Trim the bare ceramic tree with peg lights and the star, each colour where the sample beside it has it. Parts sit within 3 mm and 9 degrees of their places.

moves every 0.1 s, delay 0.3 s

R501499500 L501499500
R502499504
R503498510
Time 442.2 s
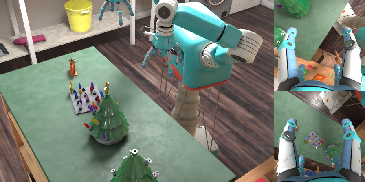C538 R482656583501600501531500405126t500427623i572500623m500572623r428500623e505623648 L528662501500600500469500595126t500573623i573500623m500427623r427500623e594635485

R506498520
R510498532
R512498542e500486549
R514498548e503488553
R514499548e504493551
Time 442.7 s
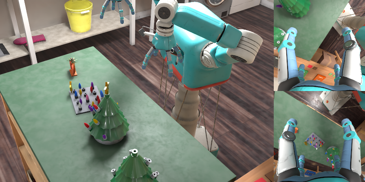C538 R484656590501600501531500405126t500427623i572500623m500572623r428500623e505621654 L528662501500600500469500595126t500573623i573500623m500427623r427500623e594635485

R513499544e504497546
R510499534e504499535
R507499522
R504499511
hold
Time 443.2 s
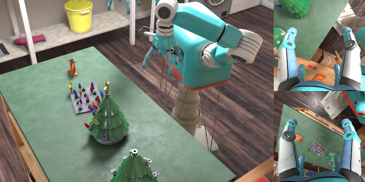C538 R491656614501600500531500405126t500427623i572500623m500572623r428500623e506616681 L528662501500600500469500595126t500573623i573500623m500427623r427500623e594635485

hold
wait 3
R501497501
hold
hold
hold
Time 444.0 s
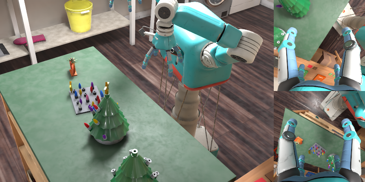C538 R492656618501600501531500405126t500427623i572500623m500572623r428500623e507616687 L528662501500600500469500595126t500573623i573500623m500427623r427500623e594635485

R500498500 L501498501
R501494500e489504500 L501494501e497502496
R501488500500500501500e479506500 L501487500e493501492
R500482501e477502499 L500482499e493496491
R501477501e479498497 L501477500e493491493
R502472500e482496494 L502472501e492488495
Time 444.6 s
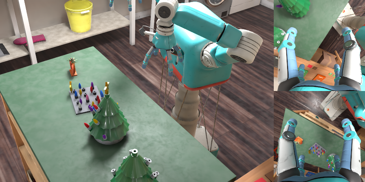C538 R492654618501600501532500405126t500427623i572500623m500572623r428500623e505617687 L528661501500600500469500595126t500573623i573500623m500427623r427500623e594635485

R501475500e487493494 L501474500e493487496
R500479500e490490496 L500478500e496486497
R500478500e491489496 L501478500e497484498
R501478501e492489496 L501478501e499482499
R501480501e493489496 L501479501e500481500
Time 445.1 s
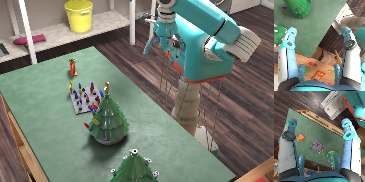C538 R492642618500600500532500405126t500427623i572500623m500572623r428500623e495615685 L528649501500600500469500595126t500573623i573500623m500427623r427500623e590630482

R500481500e493489496 L501480500e500481500
R500479500500500499500e493489495 L500479500e500480500
R501479500e493489495 L500479500e500480500
R501479500e494488495 L500479500e500481500
R501480500e496486498 L501480500e500481499
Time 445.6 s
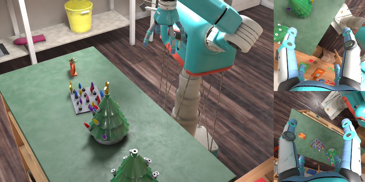C538 R492631618500600501532501405126t500427623i572500623m500572623r428500623e491609683 L528638501500600500469500595126t500573623i573500623m500427623r427500623e589620481

R500484500e497484501 L501484500e502482499
R501491500e499489502 L501491500e502488499
R501497501
hold
hold
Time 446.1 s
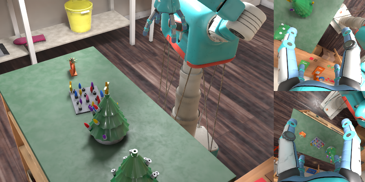C538 R492621618501600500532500405126t500427623i572500623m500572623r428500623e488602681 L528627501500600500469500595126t500573623i573500623m500427623r427500623e589609481

hold
hold
R501498500 L501498501 B502500496
B510500483
L499499500 B519499464
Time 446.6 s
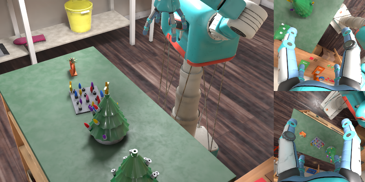C538 R492620618501600500532500405126t500427623i572500623m500572623r428500623e488601682 L528627501500600500469500595126t500573623i573500623m500427623r427500623e589608481

B524499453
R496500502 L495499501 B523499455
R501498500500501500500 B517498469
L504498500 B508497491
L507497500
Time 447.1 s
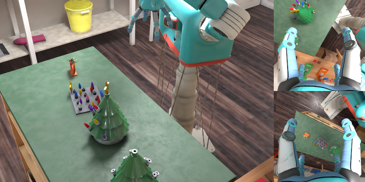C538 R485620624501600500524500403126t500427623i572500623m500572623r428500623e487601687 L511627504500600500477500597126t500573623i573500623m500427623r427500623e571608479

hold
R502499500
L498500500
hold
hold
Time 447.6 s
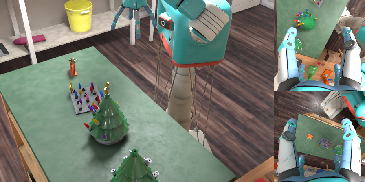C538 R483620627500600500517500401126t500427623i572500623m500572623r428500623e487601690 L502627506500600500483500599126t500573623i573500623m500427623r427500623e559608477

hold
hold
hold
L500500497t500494500i494500500m500506500r506500500 B500500500
L502501494t500488500i488500500m500512500r512500500
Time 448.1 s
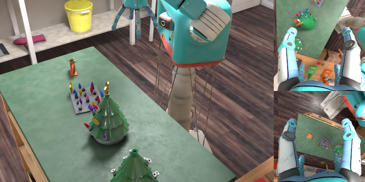C538 R483620627500600500518500402126t500427623i572500623m500572623r428500623e487601690 L502627506500600500482500598126t500573623i573500623m500427623r427500623e560608477

L503504488t500488500i488500500m500512500r512500500
L501507482t500490500i489500500m500511500r511500500
L500510476500499500500t500494500i489500500m500511500r511500500
L501511471t500495500i489500500m500511500r511500500
L502511469500499500500t500495500i489500500m500511500r511500500
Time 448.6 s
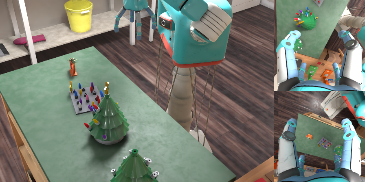C538 R483620627501600500518500402126t500427623i572500623m500572623r428500623e487601690 L503628503500600500482500598111t500562623i562500624m500438624r438500624e561609477

L502512468t500494500i489500500m500511500r511500500
L501514467500499500500t500493500i489500500m500511500r511500500
L500514467t500492500i488500500m500512500r512500500
L501513467500498500500t500491500i488500500m500512500r512500500
L502513468t500491500i488500500m500512500r512500500
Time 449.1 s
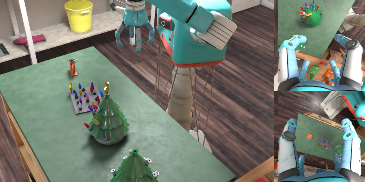C538 R482620627501600500518500402126t500427623i572500623m500572623r428500623e487601690 L502635487500600500481500598087t500553624i547500623m500453623r453500623e566614473

L501514468499498500500t500490500i487500500m500513500r513500500
L501514467499498500500t500488500i487500500m500513500r513500500
L501513467500498500500t500487500i494500500m500506500r506500500
L501513468500498500500t500487499i495500499m500505499r505500499
L501514468t500495499i494500498m500506498r506500498
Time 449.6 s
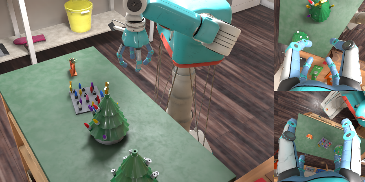C538 R482620627501600500518500402126t500427623i572500623m500572623r428500623e487601690 L502643469500600500478500598058t500540624i531500624m500469624r469500624e569619471

L501514468499498500500t500488495i479500491m500521491r521500491e499501500
L501514468t500496500i499500500m500501500r501500500
L501513468500498501500t500488495i486500493m500514493r514500493
L501515468500498500500t500502502i509500504m500491504r491500504
L501515468500498500500t500502502
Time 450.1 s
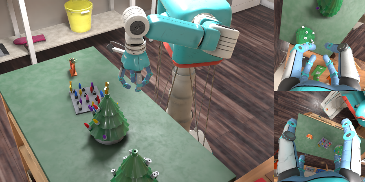C538 R482620627501600500518500402126t500427623i572500623m500572623r428500623e487601690 L502652451501600500474500597030t500525622i518500622m500482622r482500622e569621470

L501515468
L501516469499498500500
L501518470
L501519472
L501522477500499501500i501500500m500499500r499500500
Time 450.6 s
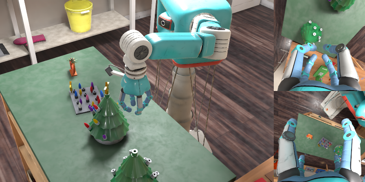C538 R482620627501600500518500402126t500427623i572500623m500572623r428500623e487601690 L502660433500600501471499596027t500522623i519500623m500481623r481500623e563623470

L501524483
L500523489
L500521493
L501514497
L501507500
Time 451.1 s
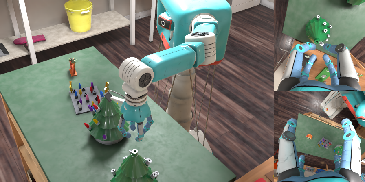C538 R482620627501600500518500402126t500427623i572500623m500572623r428500623e487601690 L502673419500600501469499595030t500522623i521500623m500479623r479500623e554628470

hold
L501499500
hold
hold
hold
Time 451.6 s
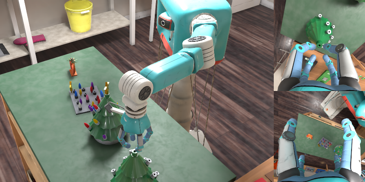C538 R482620627501600500518500402126t500427623i572500623m500572623r428500623e487601690 L502680418500600500469500595030t500522623i522500623m500478623r478500623e553631469

hold
L501498501
L501497501
hold
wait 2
L500502500
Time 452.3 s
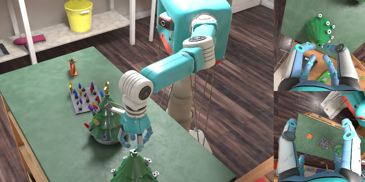C538 R482620627501600500518500402126t500427623i572500623m500572623r428500623e487601690 L502680418500600500469500595030t500522623i522500623m500478623r478500623e553631469

L500505499500499500500
L500509499
L500513500
L500517500499500499500
L501518500t500495500i496500500m500504500r504500500
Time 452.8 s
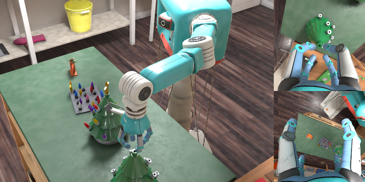C538 R482620627501600500518500402126t500427623i572500623m500572623r428500623e487601690 L502681417500600500469500595030t500522623i522500623m500478623r478500623e553632469

L501513500500500500500i495500500m500505500r505500500
L501506500t500495500i495500500m500505500r505500500
L500502500t500495500i495500500m500505500r505500500
Lt500495500i495500500m500505500r505500500
L501499500t500500499i495500500m500505500r505500500
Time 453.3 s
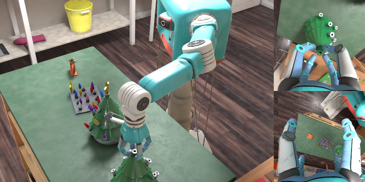C538 R482620627501600500518500402126t500427623i572500623m500572623r428500623e487601690 L502689417501600500468501595025t500519623i519500623m500481623r481500623e554634468

Li495500500m500505500r501500500
Li494500500m500506500
Li499500500m500506500
Lt500494498i491500495m500508495r511500495
Lt500482490i474500481m500524482r528500482
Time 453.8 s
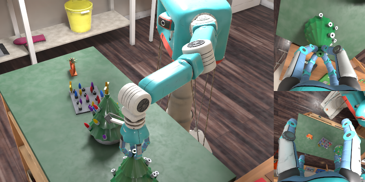C538 R482620627501600500518500402126t500427623i572500623m500572623r428500623e487601690 L502690417501600500468500595016t500517623i514500624m500487624r485500624e554635468

Lt500472481i462500466m500535467r538500468
Lt500469477i461500461m500537463r539500463
L501496501m500535465
L501492501r538500464
L501487501i462501462
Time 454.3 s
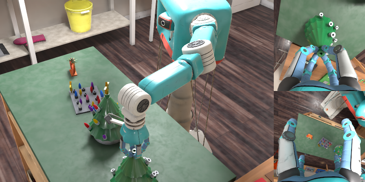C538 R482620627501600500518500402126t500427623i572500623m500572623r428500623e487601690 L502690417500600500468500595011t500517623i511500623m500492622r487500623e554635468

L501484501t500470478i463501464m500534467r538501465
L503485504500499500500
L504485507500498500500
L506488510500497500500
L509493513500496500500t500470477i463501464r538501464
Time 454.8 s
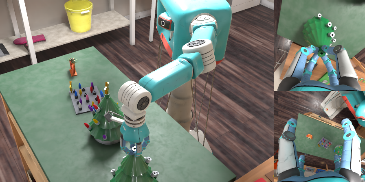C538 R482620626501600500518500402126t500427623i572500623m500572623r428500623e487601690 L502688417501600500468500595011t500517623i510500622m500492621r488500622e554634468

L511496516500494501500i463501465r538501465
L513496519500493501500i463502465r538502464
L513497520500493500500i463502465r538502465
L512498520500493500500i463502465r538502465
L511500517500494500500i463502465r538502465
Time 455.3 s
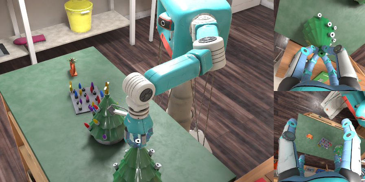C538 R482620626501600500518500402126t500427623i572500623m500572623r428500623e487601690 L505685423500600500462500592011t500517623i510500622m500492621r488500622e563630468

L510501514500496500500i463502465r538502465
L507502511501497500500i463502465m500534468r538502465
L505502508501497500500i463502465r538502465
L503503505i463502465r538502465
L502503502i463503465r538503465
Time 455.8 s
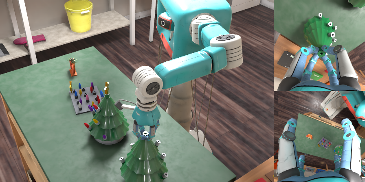C538 R482620626501600500518500402126t500427623i572500623m500572623r428500623e487601690 L511686432501600499452501587011t500517622i510500622m500492621r488500622e575628467

L501502500i463503465r538503464
L501502500499500500500t500475484i470502476m500528478r532502476
Lt500491496i488501494m500511494r512501494
Lt500501500i501500500m500499500r499500500
Lt500502500i502500500m500498500r498500500
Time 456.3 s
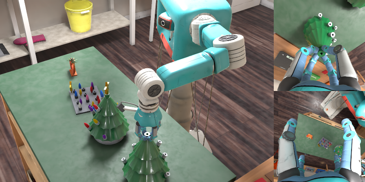C538 R482620626501600500518500402126t500427623i572500623m500572623r428500623e487601690 L512690434501600500449500586011t500517622i510500622m500492621r488500622e577629467

Lt500503499i502500499m500498499r497500499
Lt500504499i503500499m500497499r497500499
Lt500513500i516500500m500483500r485500500
Li517500500m500481501r484500500
Lt500507501r487500501
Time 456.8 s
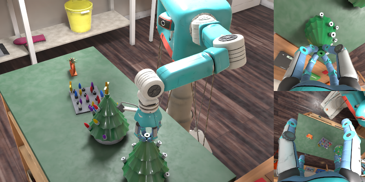C538 R482620627501600500518500402126t500427623i572500623m500572623r428500623e487601690 L512690434501600500449501586017t500520623i513500623m500489622r485500623e577629467

Li508500500r494500500
Lm500496500
L501498500m500498500
L501495500
L501487500
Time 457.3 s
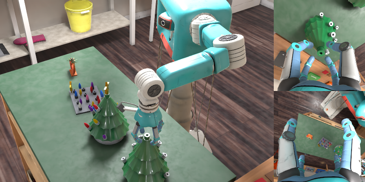C538 R482620627501600500518500402126t500427623i572500623m500572623r428500623e487601690 L512690434501600500449501586046t500531623i529500623m500471623r470500623e577629467

L500479502
L500478511
L499482521500499500500t500495499i497500500m500504500r504500500
L497489534500497500500t500487499i489500500m500511500r511500500
L496495545500497500500t500488500m500511500r511500500
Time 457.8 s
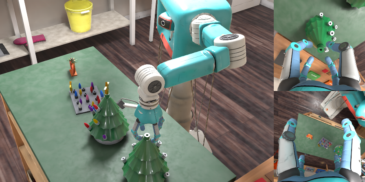C538 R482620627501600500518500402126t500427623i572500623m500572623r428500623e487601690 L512685434501600500449501586048t500531623i531500623m500470623r470500623e577628468

L494499551500497500500t500493500i489500500m500511500r511500500
L493503552501496500500t500496500i495500500m500505500r505500500
L492506551501495501500i496500500m500504500r504500500
L491508550500494500500t500493497i492500496m500509496r509500496
L489509549500493500500t500499500i498500500m500501500r501500500
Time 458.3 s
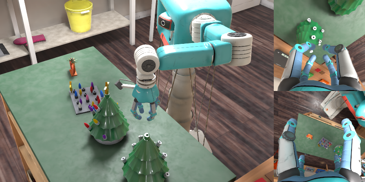C538 R482620627501600500518500402126t500427623i572500623m500572623r428500623e487601690 L510680454501600499446501584026t500519623i521500623m500479623r479500623e582627468

L487510549501493500500t500495498i491500496m500509496r509500496e481496500
L486512548501493500500t500502502i502500502m500497502r497500502
L483512547500492501500t500502501
L481514546500491500500
L479514544500492500500
